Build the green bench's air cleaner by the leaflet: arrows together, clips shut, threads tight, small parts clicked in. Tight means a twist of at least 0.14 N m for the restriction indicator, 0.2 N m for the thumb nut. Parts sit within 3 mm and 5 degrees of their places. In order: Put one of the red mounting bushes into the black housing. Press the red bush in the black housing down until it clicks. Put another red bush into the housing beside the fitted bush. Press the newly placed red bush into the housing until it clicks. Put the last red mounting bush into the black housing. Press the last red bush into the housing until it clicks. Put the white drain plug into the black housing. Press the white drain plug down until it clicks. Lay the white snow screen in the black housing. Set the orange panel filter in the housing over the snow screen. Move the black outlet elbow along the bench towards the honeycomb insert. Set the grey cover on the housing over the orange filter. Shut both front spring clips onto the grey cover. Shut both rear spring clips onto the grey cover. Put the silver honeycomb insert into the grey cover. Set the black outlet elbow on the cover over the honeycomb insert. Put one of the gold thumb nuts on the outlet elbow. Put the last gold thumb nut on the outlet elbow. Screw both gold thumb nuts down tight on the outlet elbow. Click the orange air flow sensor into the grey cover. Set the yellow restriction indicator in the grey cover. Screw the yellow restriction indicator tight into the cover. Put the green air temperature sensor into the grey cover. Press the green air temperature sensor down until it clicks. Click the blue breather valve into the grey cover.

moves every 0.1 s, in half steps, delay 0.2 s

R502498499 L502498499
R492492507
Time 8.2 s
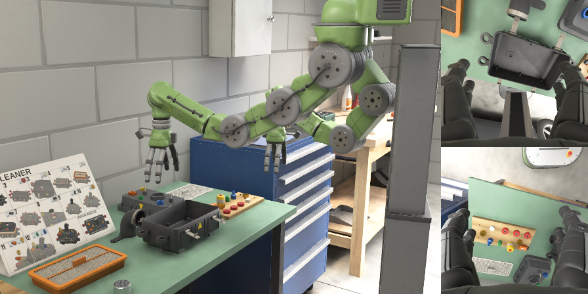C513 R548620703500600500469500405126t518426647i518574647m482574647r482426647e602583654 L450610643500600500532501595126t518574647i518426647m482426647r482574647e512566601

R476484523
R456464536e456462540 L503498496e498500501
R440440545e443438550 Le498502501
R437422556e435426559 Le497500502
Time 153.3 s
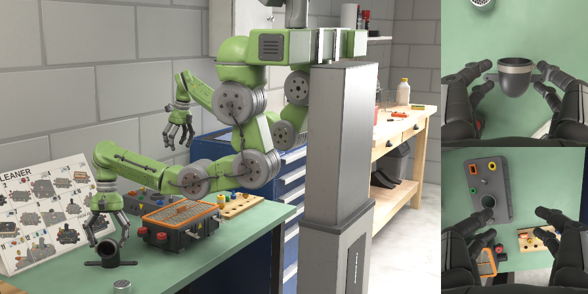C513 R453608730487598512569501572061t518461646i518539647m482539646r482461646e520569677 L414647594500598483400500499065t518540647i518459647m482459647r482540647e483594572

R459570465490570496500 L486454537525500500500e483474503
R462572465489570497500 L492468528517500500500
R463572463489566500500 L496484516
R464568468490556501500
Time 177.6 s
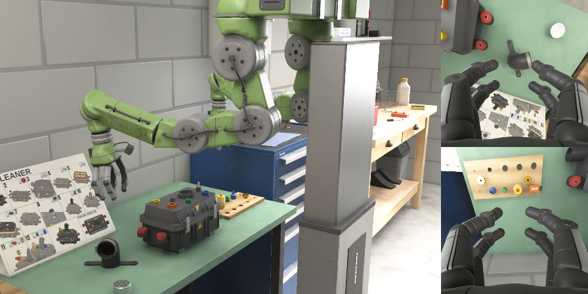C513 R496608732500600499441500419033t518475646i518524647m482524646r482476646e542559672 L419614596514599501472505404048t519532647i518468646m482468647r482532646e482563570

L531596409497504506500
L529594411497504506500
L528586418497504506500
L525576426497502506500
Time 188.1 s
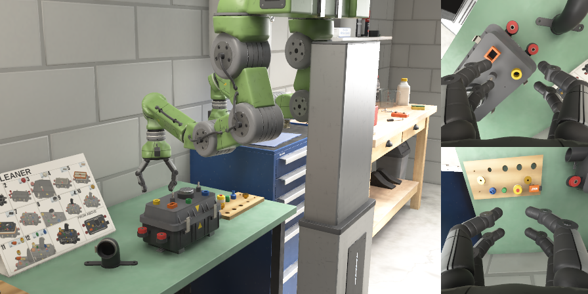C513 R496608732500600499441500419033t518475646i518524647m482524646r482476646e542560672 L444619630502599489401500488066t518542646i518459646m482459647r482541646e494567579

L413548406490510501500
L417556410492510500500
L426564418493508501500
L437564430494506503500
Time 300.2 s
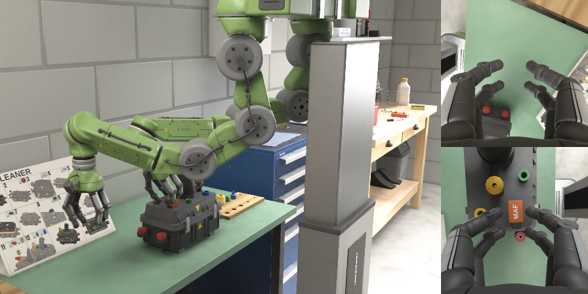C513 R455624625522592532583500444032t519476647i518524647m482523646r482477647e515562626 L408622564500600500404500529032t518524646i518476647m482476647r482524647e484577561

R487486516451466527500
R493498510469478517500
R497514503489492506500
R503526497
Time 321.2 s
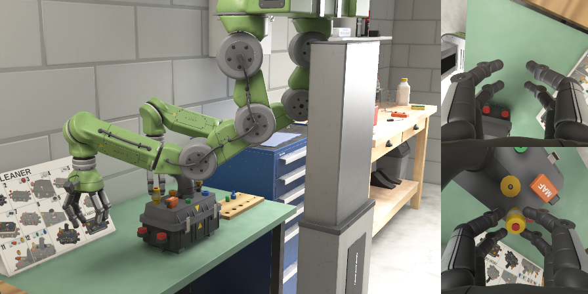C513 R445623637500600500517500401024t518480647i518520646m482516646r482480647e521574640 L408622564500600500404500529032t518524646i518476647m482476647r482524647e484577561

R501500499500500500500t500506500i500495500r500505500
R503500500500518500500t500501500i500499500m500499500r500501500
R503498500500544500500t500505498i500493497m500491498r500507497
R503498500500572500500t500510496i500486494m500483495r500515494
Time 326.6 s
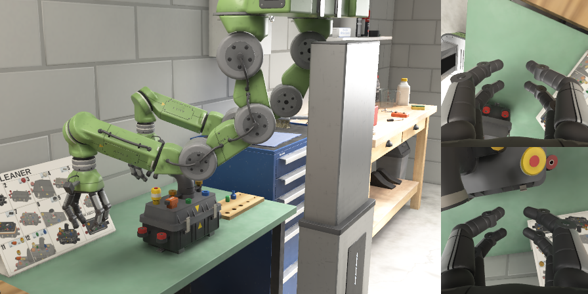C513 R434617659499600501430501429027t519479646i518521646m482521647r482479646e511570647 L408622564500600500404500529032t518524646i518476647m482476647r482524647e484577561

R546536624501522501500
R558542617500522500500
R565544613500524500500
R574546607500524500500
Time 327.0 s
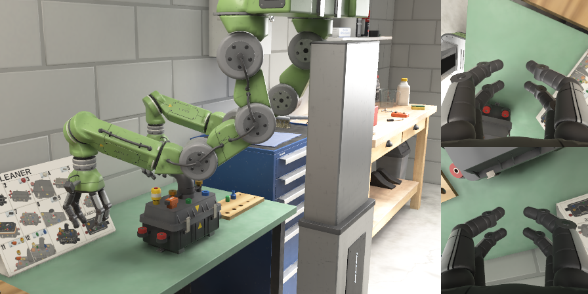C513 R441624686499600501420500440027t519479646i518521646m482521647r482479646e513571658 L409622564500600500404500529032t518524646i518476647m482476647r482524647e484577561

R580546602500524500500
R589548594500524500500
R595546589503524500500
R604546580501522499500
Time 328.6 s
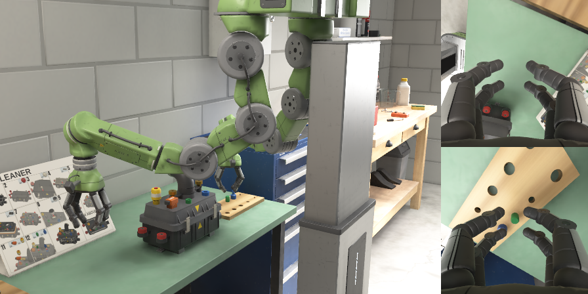C513 R505652733499600500402499481027t519479646i518521646m482521647r482479646e548587668 L409622564500600500404500529032t518524646i518476647m482476647r482524647e484577561

hold
R501498496
hold
hold
hold
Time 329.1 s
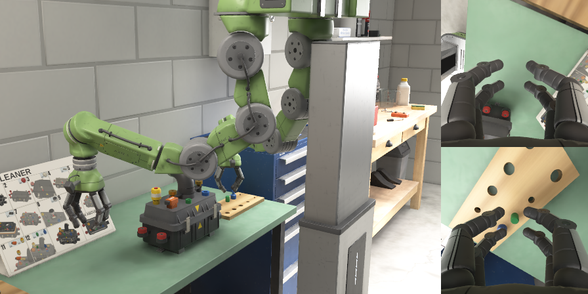C513 R505651733500600500402500481027t519479646i518521646m482521647r482479646e548587668 L409622564500600500404500529032t518524646i518476647m482476647r482524647e484577561

R500520500
R500540500
R501550499
R501546499
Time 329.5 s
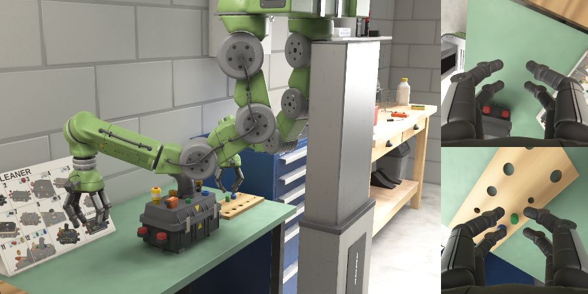C513 R505653733500600500402500481027t519479646i518521646m482521647r482479646e547587668 L409622564500600500404500529032t518524646i518476647m482476647r482524647e484577561

R503534497
R501518499
hold
hold
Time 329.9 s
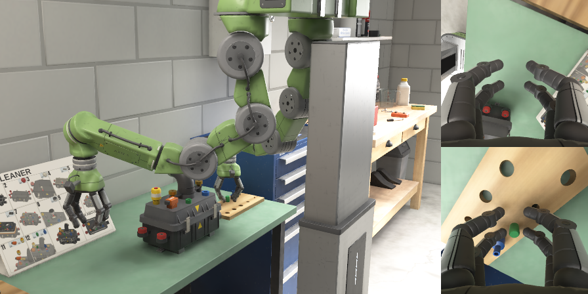C513 R505662733500600500402500481027t519479646i518521646m482521647r482479646e547588669 L409622564500600500404500529032t518524646i518476647m482476647r482524647e484577561

hold
R503502500t499505500i500496500m500495500r500504500
hold
Ri500496500m500495500r500504500
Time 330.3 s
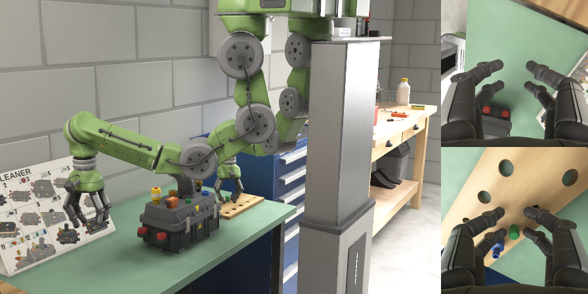C513 R505663733500600500402500481026t519479646i518521646m482521647r482479646e547588669 L409622564500600500404500529032t518524646i518476647m482476647r482524647e484577561

Rt500504500i500496500m500496500r500504500
Rt500505498i500493498m500492497r500507498
Rt500517493i500476489m500475488r500524489
Rt500526485i500464477m500461475r500538476
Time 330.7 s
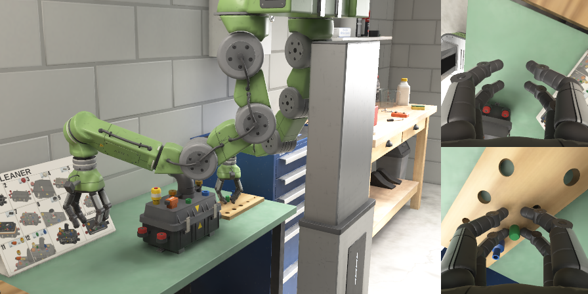C513 R505664733500600500402500481015t518485646i518516646m482516647r482484646e547588669 L409622564500600500404500529032t518524646i518476647m482476647r482524647e484577561

Ri500470481
Rt500492504i500511505m500501501r500500501
Rt500491504m500502502r500500502
R501496499t500491504i500511505
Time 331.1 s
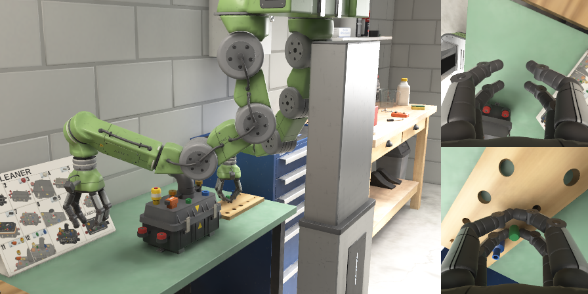C513 R505664733500600500402500481000t518494642i518504641m482513645r482486645e547588669 L409622564500600500404500529032t518524646i518476647m482476647r482524647e484577561

R501480499
R500460494t500499500i500502501r500503500
R494442477500496500500
R487432453500492500500m500497499r500503499
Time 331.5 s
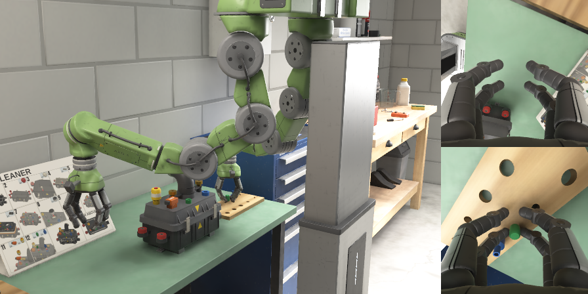C513 R505661733500600500402500481014t518485647i518515646m482516648r482484647e547588669 L409622564500600500404500529032t518524646i518476647m482476647r482524647e484577561

R479422425500486500500t500501500i500499500
R471414407499482499500
R469412395499478499500m500496498
R466414393497474500500r500503498
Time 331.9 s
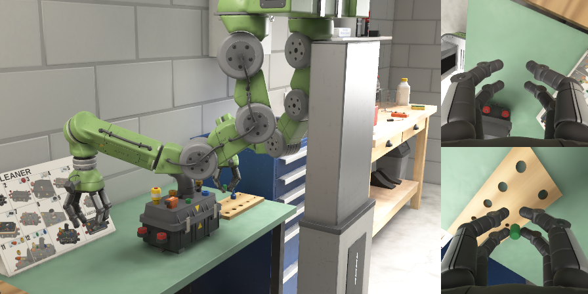C513 R502646722499600501403500474013t518486646i518515647m482516648r482485647e549589662 L409622564500600500404500529032t518524646i518476647m482476647r482524647e484577561

R467416391497472500500
R466420390497470500500m500496499r500504498
R466424387499470499500
R464428383499470499500
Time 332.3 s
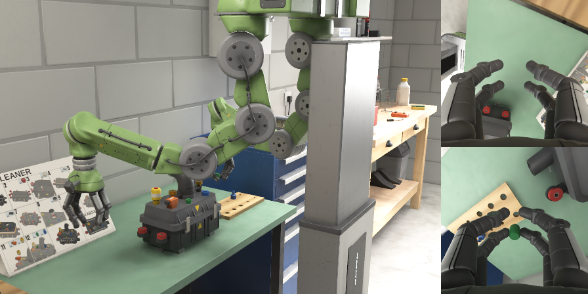C513 R495629700499600501410500457012t518486646i518514647m482515647r482485647e552587653 L409622564500600500404500529032t518524646i518476647m482476647r482524647e484577561

R463432381497468500500m500495498r500504499
R463436379497468500500
R463444376497470500500r500505499
R463454373497472500500
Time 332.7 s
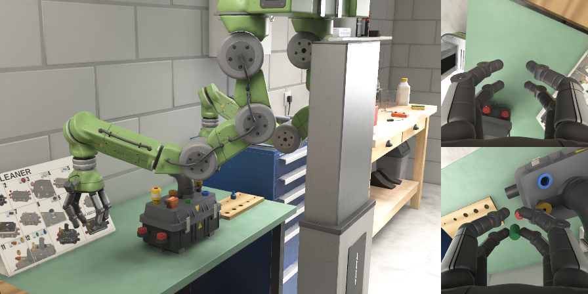C513 R487614676499600501421500438012t518486646i518514647m482515647r482485647e553581647 L409622564500600500404500529032t518524646i518476647m482476647r482524647e484577561

R460476370497474500500m500495499
R461502371497476500500
R470540397497478500500r500506498
R479570428499482501500m500494498
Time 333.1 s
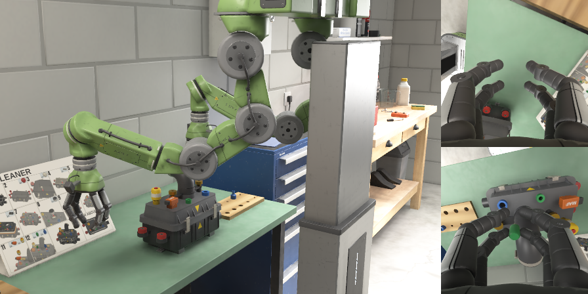C513 R479607649500600501434500425012t518486646i518514647m482515647r482485647e551572643 L409622564500600500404500529032t518524646i518476647m482476647r482524647e484577561

R490570462499488501500
R497554483
R503528497499498501500
Rr500507497e513460501
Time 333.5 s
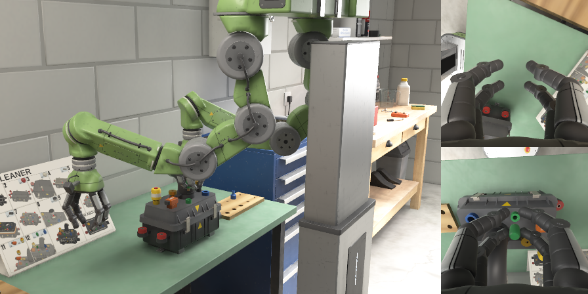C513 R474619636500600501443500418012t518486646i518514647m482515647r482485647e547581640 L408622564500600500404500529032t518524646i518476647m482476647r482524647e484577561

R503500500m500493498
hold
hold
hold
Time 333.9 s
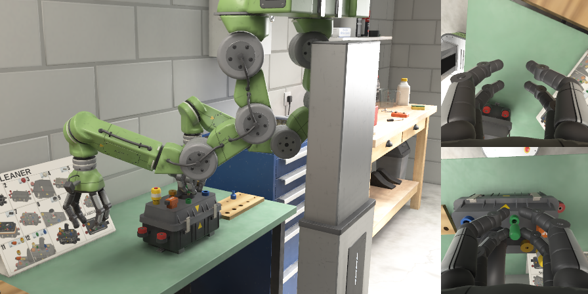C513 R474621636500600500443500418012t518486646i518514647m482515647r482485647e548583640 L409622564500600500404500529032t518524646i518476647m482476647r482524647e484577561

R504506501
R504514501m500492497
R503516503r500507498
R501514501
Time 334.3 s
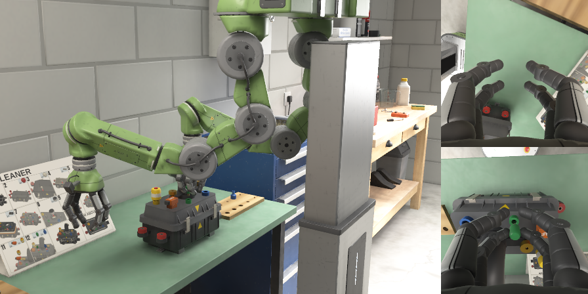C513 R474622636500600500443500418012t518486646i518514647m482515647r482485646e548584640 L408622564500600500404500529032t518524646i518476647m482476647r482524647e484577561

R503514500
R503514500m500492497
R503512500
R504510501
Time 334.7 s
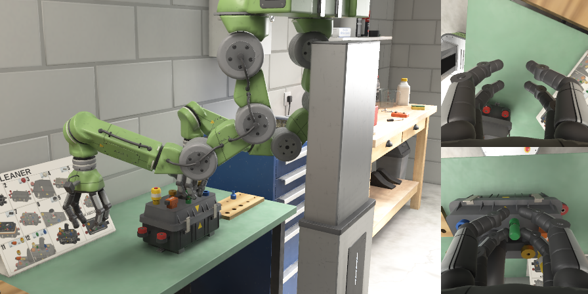C513 R474626636500600500443500418012t518486646i518514647m482515647r482485647e548585640 L408622564500600500404500529032t518524646i518476647m482476647r482524647e484577561

R503506500r500508497
hold
Rm500492497
hold
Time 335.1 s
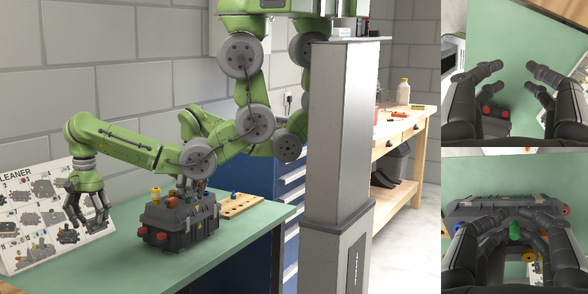C513 R474628636499600500443500418012t518486646i518514647m482514647r482485647e549586640 L408622564500600500404500529032t518524646i518476647m482476647r482524647e484577561

Rt500497500i500503500m500495497r500505498
R503498500t500493500i500507500m500500497r500501498
Rm500501498r500500498
Rm500502499r500499499
Rm500502500r500498499
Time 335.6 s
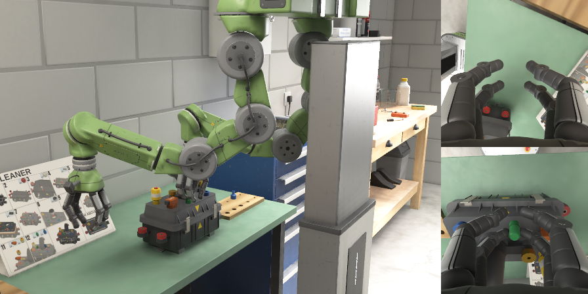C513 R474627636500600500443500418021t518481646i518518647m482515645r482484646e549586640 L408622564500600500404500529032t518524646i518476647m482476647r482524647e484577561

Rm500503501r500498500
Rm500503501r500497501
Rm500503501r500497501
Rm500502501r500497501
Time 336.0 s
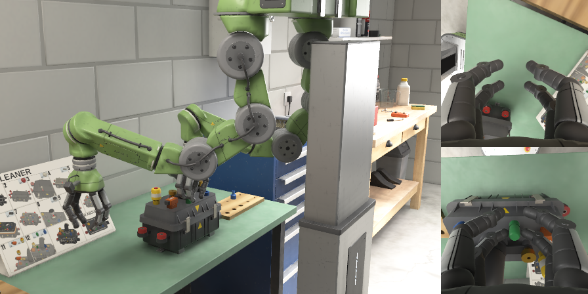C513 R474627636500600500443500418026t518479646i518521647m482519645r482482645e549586640 L408622564500600500404500529032t518524646i518476647m482476647r482524647e484577561

R503498503r500498501
hold
R504500501
hold
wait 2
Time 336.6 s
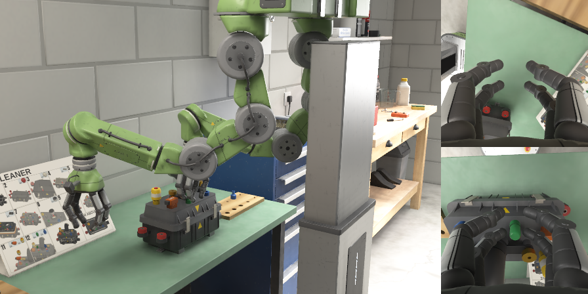C513 R474627636500600500443500418026t518479646i518521647m482521646r482479647e549586641 L408622564500600500404500529032t518524646i518476647m482476647r482524647e484577561

R501486501
R501474501
R503466500
R506466503
R516474516e510478504 Le500502500
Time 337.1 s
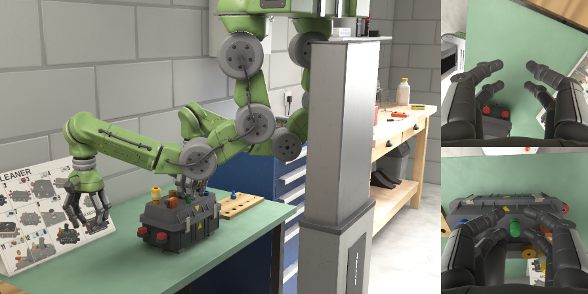C513 R474625637499600500443500418026t518479646i518521647m482521646r482479647e548585641 L408622564500600500404500529032t518524646i518476647m482476647r482524647e484577561

R526488528
R520502523
R509514508
R500524500
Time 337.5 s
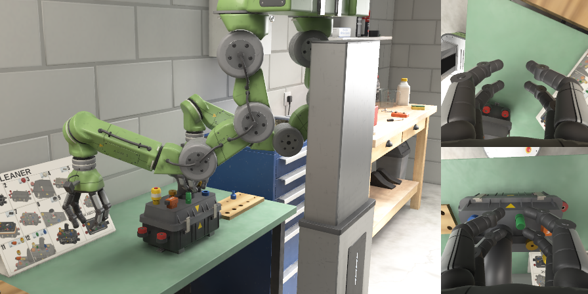C513 R477620639499600500443500418026t518479646i518521647m482521646r482479647e551582641 L408622564500600500404500529032t518524646i518476647m482476647r482524647e484577561

R497532494
R499536493
R500540494500500497500m500506504
R504538501m500510507
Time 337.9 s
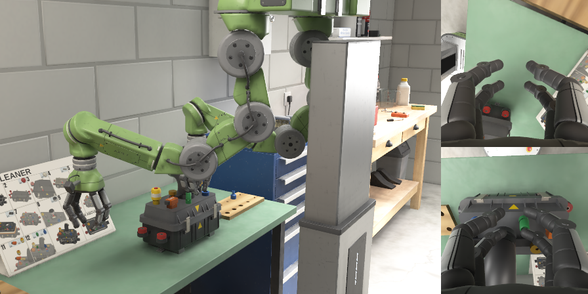C513 R477623640499600500443499418026t518479646i518521647m482516643r482479647e551584641 L409622564500600500404500529032t518524646i518476647m482476647r482524647e484577561

Rm500514510
Rm500518512
Rm500521513
R509528508t500502500i500497500m500516511r500503500
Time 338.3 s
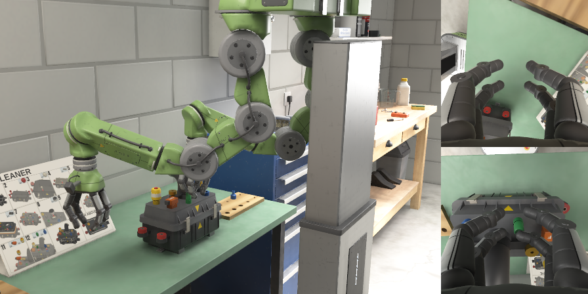C513 R476625638497600500444498417026t518479646i518521647m482510638r482479647e551585641 L409622563500600500404500529032t518524646i518476647m482476647r482524647e484577561

R510510513t500504499i500494498m500509507r500507498
R514486517t500517493i500475489m500489499r500526489
R514452523500504494500t500529484i500459475m500469484r500541475
R511418531500506497500t500528484i500462474m500462476r500538474
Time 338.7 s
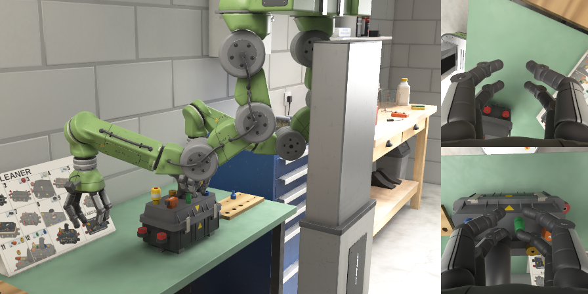C513 R476624639497600500444498417022t518481646i518519646m482512641r482481646e551585641 L409622563500600500404500529032t518524646i518476647m482476647r482524647e484577561

R514410557500510497500t500489505i500516507m500511505r500485506
R516424586501516499500m500512506r500484507
R515460610500520500500t501489504i500517507m500512505r500484506
R512494622500522500500i500509503
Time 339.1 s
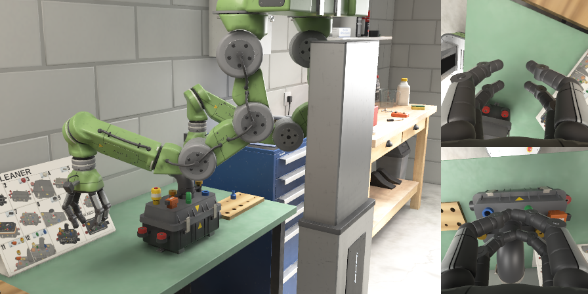C513 R478611646500600500440499420000t518492642i518503640m482507642r482496640e551576642 L408622564500600500404500529032t518524646i518476647m482476647r482524647e484577561

R512520627501524499500r500497501
R512534627501524499500m500501500
R516544623503526500500t500501500
R520550619503528500500i500499500
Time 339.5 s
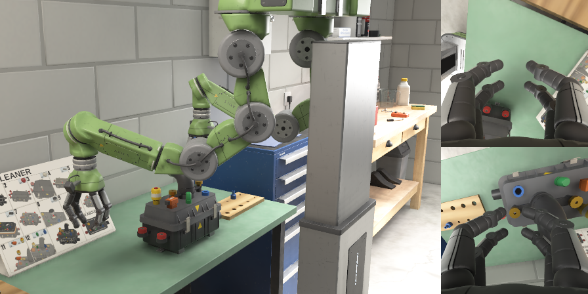C513 R481607670500600499429499430022t519481646i518519647m482519647r482481646e549572647 L409622564500600500404500529032t518524646i518476647m482476647r482524647e484577561

R523554613501528501500m500499500r500501500
R524558612501528501500
R527562612503528500500
R532564610503528500500
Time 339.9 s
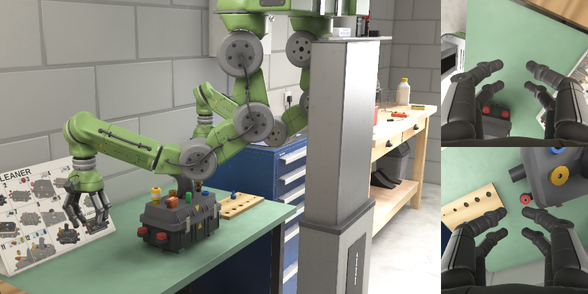C513 R484617695500600499417499445021t519482646i518518647m482519647r482481647e545578655 L408622564500600500404500529032t518524646i518476647m482476647r482524647e484577561

R537566607503526500500
R543566604503526503500
R553566597503524503500
R561562592503522500500
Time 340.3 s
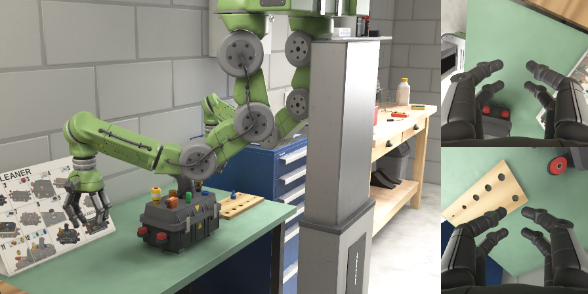C513 R490631718501600499408500462020t519482646i518518647m482518647r482482647e543582664 L408622564500600500404500529032t518524646i518476647m482476647r482524647e484577561

R568554576503518500500
R568544559504514501500
R557530537503508500500
R542516520501506501500
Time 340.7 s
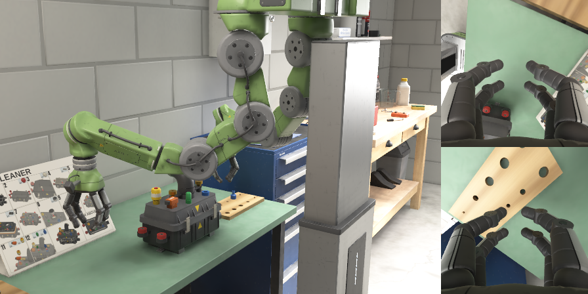C513 R502643737500600499403500477020t519482646i518518647m482518647r482482647e544582673 L409622564500600500404500529032t518524646i518476647m482476647r482524647e484577561

R524504507
hold
hold
hold
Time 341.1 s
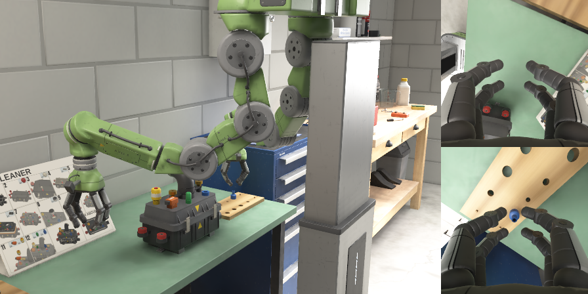C513 R511648742499600499402499481020t519482646i518518647m482518647r482482647e548583674 L409622564500600500404500529032t518524646i518476647m482476647r482524647e484577561

hold
hold
hold
R500500497
hold
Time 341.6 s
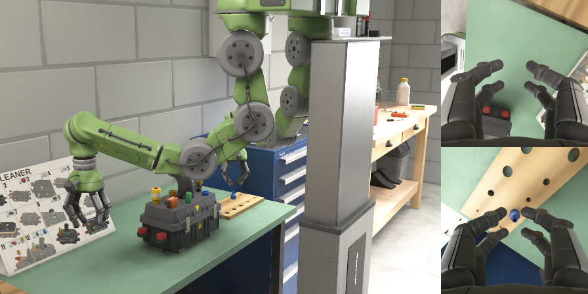C513 R511648742499600500402499481020t519482646i518518647m482518647r482482647e548583674 L409622564500600500404500529032t518524646i518476647m482476647r482524647e484577561

hold
hold
R501518499
R503538497501500499500
R503548497
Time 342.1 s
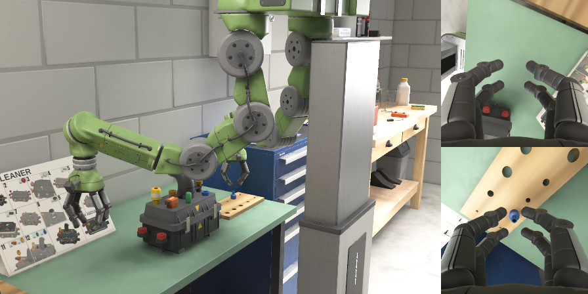C513 R511648742499600500402499481020t519482646i518518647m482518647r482482647e548583674 L409622564500600500404500529032t518524646i518476647m482476647r482524647e484577561

R501544499
R501532499
R501518499
R501508499
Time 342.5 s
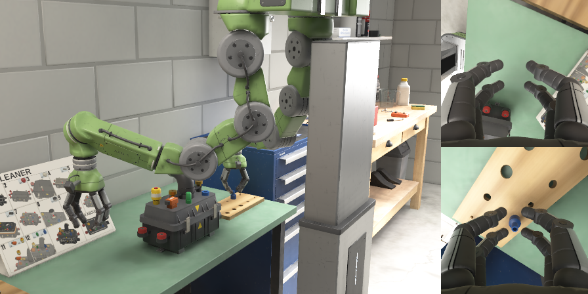C513 R511657742500600500402500481020t519482646i518518647m482518647r482482647e547584674 L409622564500600500404500529032t518524646i518476647m482476647r482524647e484577561

hold
hold
hold
Rt500504501i500495500m500495500r500505500
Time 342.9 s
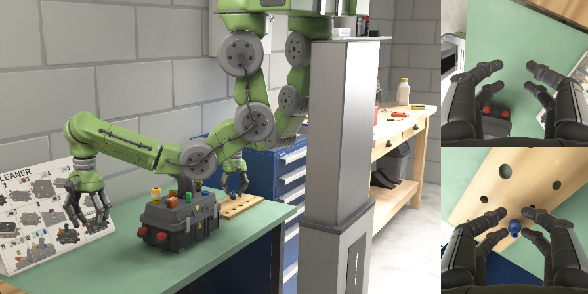C513 R511660742500600500402500481020t519482646i518518647m482518647r482482647e547584675 L409622564500600500404500529032t518524646i518476647m482476647r482524647e484577561

R501500499
Rt500504500i500495500m500495500r500505500
R501500499t500505498i500493497m500493497r500507497
Rt500517493i500477489m500477489r500524489
Rt500526486i500465478m500464477r500537477
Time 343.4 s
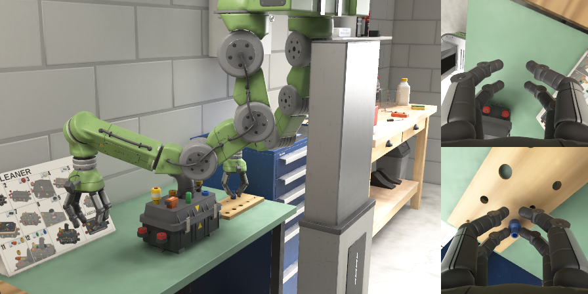C513 R511660742500600500402500481012t519486647i518514647m482514647r482486647e547584675 L409622564500600500404500529032t518524646i518476647m482476647r482524647e484577561

Rt500524485i500468477m500461473r500539473
Rt500517490i500477486m500468481r500531481
Rt499494503i500509505m500501502r500498502
Rt499493503i500510505m500507504r500492504
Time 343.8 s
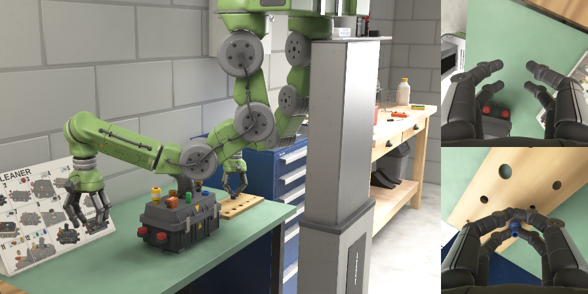C513 R511660742500600500402500481000t519494644i518503642m482510645r482490645e547584675 L409622564500600500404500529032t518524646i518476647m482476647r482524647e484577561

R504502496
R503486494t500497501m500506502
R499468496
R475454506500498500500i500500499r500501500
